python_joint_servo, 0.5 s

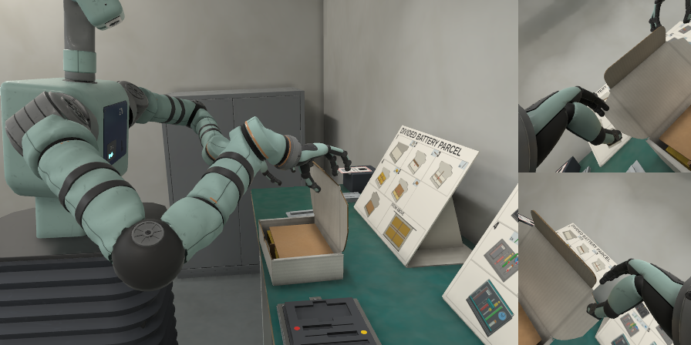R joints 45 50 -31 121 46 -67 65, 551 -120 232, 44 28 -86, 81 29 51, 50, tips 13 13 105, 18 64 105, 4 87 105. L joints 54 70 -73 134 -3 -72 125, 496 159 171, 64 -23 -73, -73 12 -68, 39, tips 13 -14 105, 17 -67 106, 3 -65 105. Torso joints 237. Base. Camera 373 -940 463, 5 97 -25, 100 -6 -4
right.servo_j([0.781, 0.875, -0.537, 2.121, 0.806, -1.169, 1.138])
right.gripper.move(0.050)
right.move_thumb(0.013, 0.013, 0.105)
right.move_index(0.018, 0.064, 0.105)
right.move_middle(0.004, 0.087, 0.105)
left.servo_j([0.944, 1.229, -1.277, 2.331, -0.053, -1.258, 2.188])
left.gripper.move(0.039)
left.move_thumb(0.013, -0.014, 0.105)
left.move_index(0.017, -0.067, 0.106)
left.move_middle(0.003, -0.065, 0.105)
torso.move(0.237)
base.move(0.000, 0.000, 0.000)

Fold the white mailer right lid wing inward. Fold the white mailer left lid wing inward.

right.servo_j([0.667, 0.791, -0.504, 1.804, 0.537, -0.791, 1.027])
right.gripper.move(0.040)
right.move_thumb(0.013, 0.015, 0.105)
right.move_middle(0.004, 0.069, 0.105)
left.servo_j([1.092, 1.211, -1.294, 1.982, 0.075, -0.935, 2.154])
left.gripper.move(0.035)
left.move_thumb(0.013, -0.015, 0.105)
left.move_index(0.017, -0.065, 0.106)
left.move_middle(0.003, -0.064, 0.106)
